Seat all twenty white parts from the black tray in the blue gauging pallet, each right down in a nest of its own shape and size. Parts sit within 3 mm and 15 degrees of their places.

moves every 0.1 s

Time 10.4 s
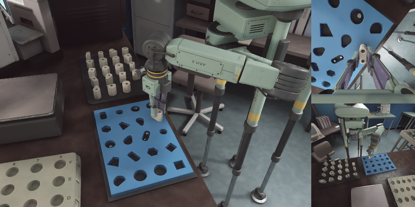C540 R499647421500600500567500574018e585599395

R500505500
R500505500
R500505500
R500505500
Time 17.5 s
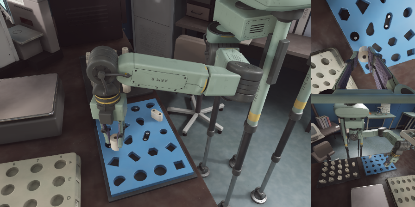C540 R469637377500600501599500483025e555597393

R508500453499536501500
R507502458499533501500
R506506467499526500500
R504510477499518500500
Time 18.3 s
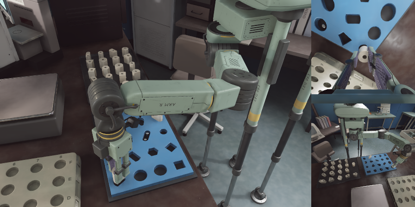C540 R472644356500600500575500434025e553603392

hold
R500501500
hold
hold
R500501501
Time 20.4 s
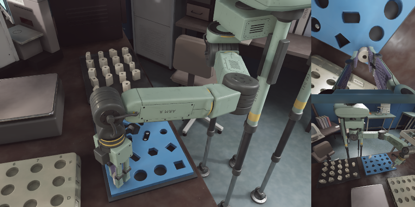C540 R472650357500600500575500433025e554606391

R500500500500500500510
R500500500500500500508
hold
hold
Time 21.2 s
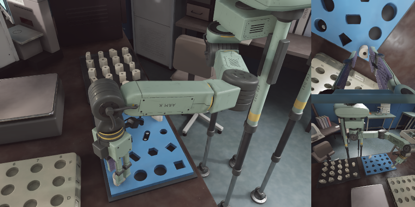C540 R472643357500600500575500433033e553604392

R494482517500496500504
R490491530500493500500
R487497541500491500500
R484500548500490500500
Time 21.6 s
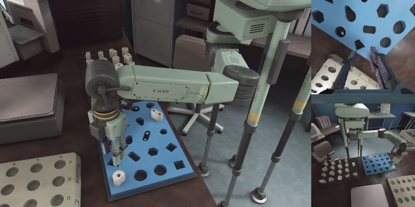C540 R468640371500600499581500442037e553601392

R484500550501489500500
R483500552501489500500
R483499551501489500500
R482499552501489500500
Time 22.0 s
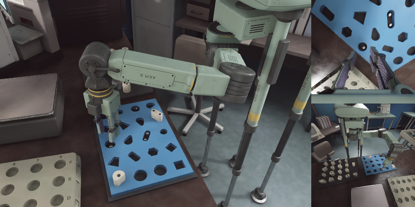C540 R461640392500600500589500455037e550599393

R483500551501489500500
R483500552501489500500
R483500551500488500500
R483500551500488500500
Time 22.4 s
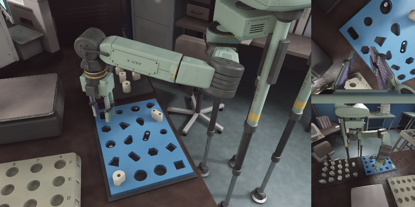C540 R454640413500600499596500471037e543596396

R483500552501489500500
R484500551501489500500
R483500553501489500500
R483500551500489500500
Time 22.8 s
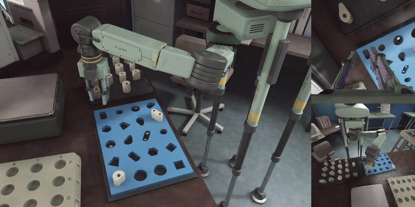C540 R447640434500600500599500486037e532593400

R483500551500489500500
R484500548501489500500
R486502543501490500500
R490506532500493500500
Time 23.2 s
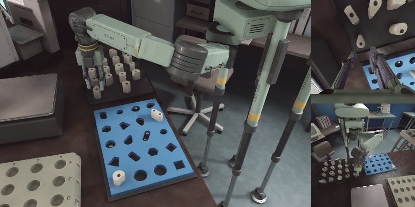C540 R441640453500600500600500501037e520590407

R494509521500496500500
R497509510
R499507503
R500504500
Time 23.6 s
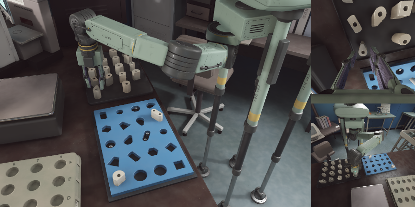C540 R440644457500600500600500503037e516590409

hold
hold
R500507499500499500500
R500514499
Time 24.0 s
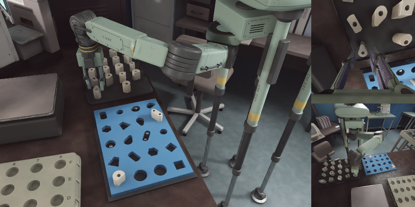C540 R440645457500600500600500504037e516591409

R500517500
R499514500501500500483
R500509500
R500506500500500500500
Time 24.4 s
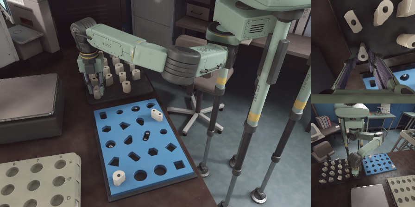C540 R440650457501600501600499504027e516594408

hold
hold
R500490500
R500477499500500500493
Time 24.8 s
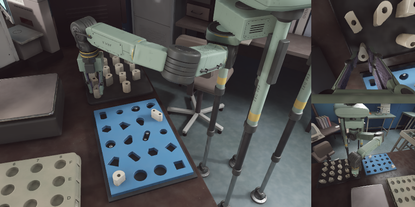C540 R440648457500600500600500504026e516593408

R503466495500501501500
R507465488500502500500
R514476476500503500500
R519490466500505500500e528497486
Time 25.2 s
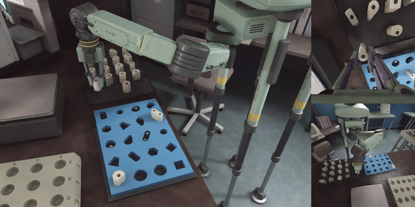C540 R444637450500600500600500501026e521588407

R524499458500507500500e535502482
R526500453500507499500
R527501452500507499500
R527500451500507500500
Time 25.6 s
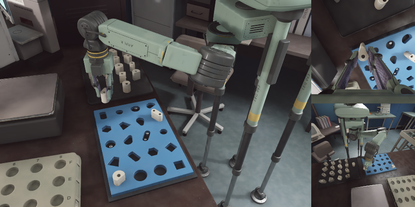C540 R455637431500600500600500490026e536590400

R528500452500507500500
R528500453499508500500
R527500453499508499500
R527500452499507499500
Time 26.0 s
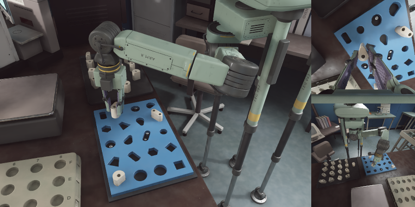C540 R466636411500600500598500480026e551594394

R526500455500506500500
R525502457500506500500
R519506466500505500500
R513510477499504499500
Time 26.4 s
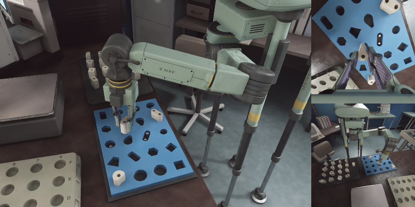C540 R475638395500600501596501472026e562599392

R507515488
R502517496
R500515500
R500510500
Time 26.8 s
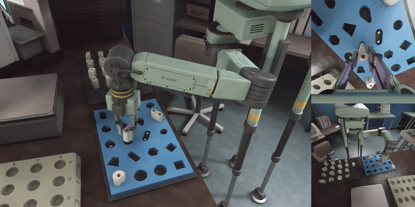C540 R476644393501600500596499471026e564602392

R500505500
hold
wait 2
R500501500
R500503500500501500500
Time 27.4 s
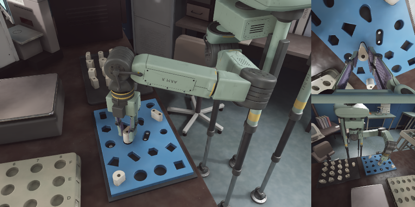C540 R476645393500600500596499471026e564602391

R500505501500502500500
R500505500
R500505500
R500506500
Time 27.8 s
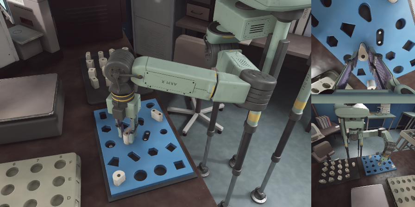C540 R476647393501600500595499469026e564603391

R500506500
R500506500
R500505500
hold
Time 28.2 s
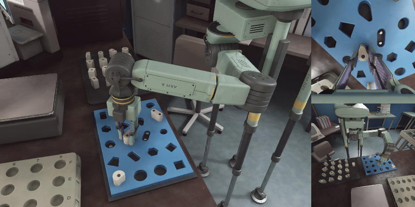C540 R476649393500600500595499469026e564605391

hold
R500502500500500500510
R500502500500500500509
hold
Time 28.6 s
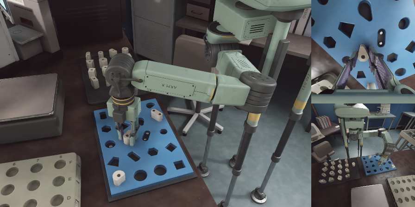C540 R476650393501600500595499469033e564605391

hold
R500495500
R500484500
R500476502
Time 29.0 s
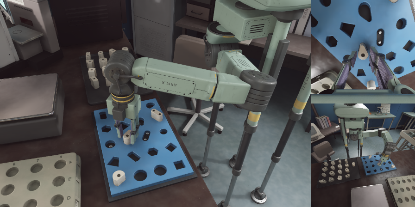C540 R476646393500600500595500469035e564604391

R499475508500498500500
R498482518500495500506
R496490531500491500500
R495497543500487500500
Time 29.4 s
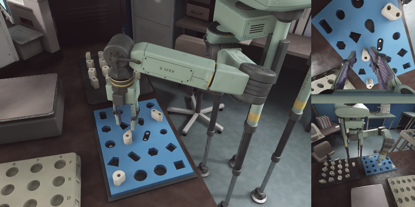C540 R475640403500600500598500478041e563599392

R494500551501485500500
R495500555501484500500e488484505
R494499557501483500500
R494499556500484500500
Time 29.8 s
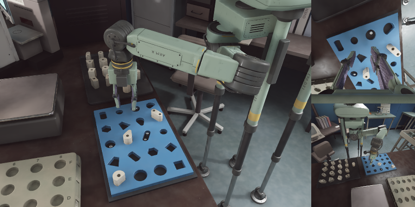C540 R473640425500600500600500501041e558593394

R494500555501484500500
R494500555501484500500e473494506
R494500556501484500500e467499506
R494500556501484500500e462506505
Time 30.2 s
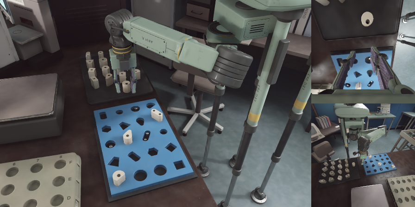C540 R470640448500600499597500524041e547589397

R495500553501484500500e463502508
R495502548501486500500e466499511
R496506536500489500500e472504508
R497509525500493500500e476512504
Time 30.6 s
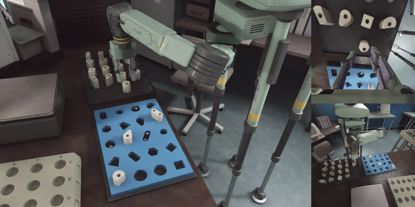C540 R469641466500600499591500541041e533589401

R499510511501496500500
R500508504
R500504500
hold
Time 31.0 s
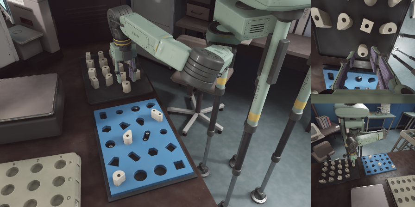C540 R469644468500600500590500543041e530592401

hold
R500507500
R500514500
R500516500
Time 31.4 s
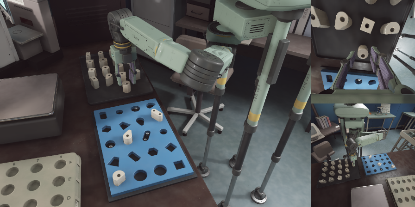C540 R469647468500600500590500543041e529594401

R500514500500500500483
R500509500
R500505500
R500502500
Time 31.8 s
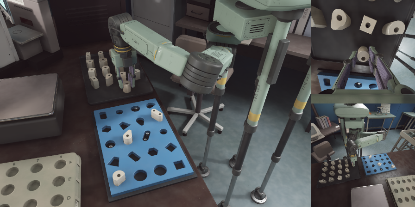C540 R469650468500600500590500543030e529595400

R500502500
hold
R500502500500500500492
R500500500
R500490500
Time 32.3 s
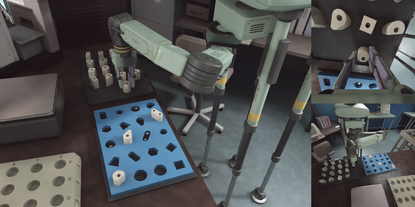C540 R469650468500600500590500543030e529595400

R500477498
R499466493
R499466485
R498477471500501500500
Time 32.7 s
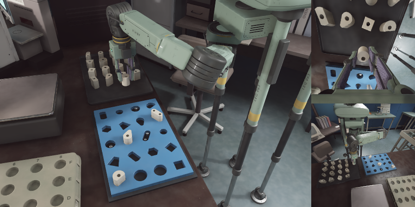C540 R468639465500600500590500543030e531591401

R497490458500502500500
R496499449500502499500
R495500445499503500500
R495500441499503500500
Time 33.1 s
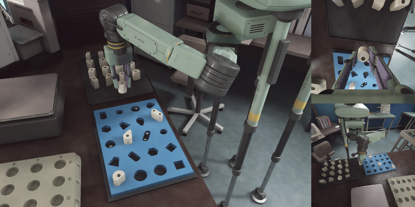C540 R467636445500600501592499540030e540595396

R495500440499503500500
R495501442499503500500e521496497
R495501441e519492499
R496500440499502501500e514497499
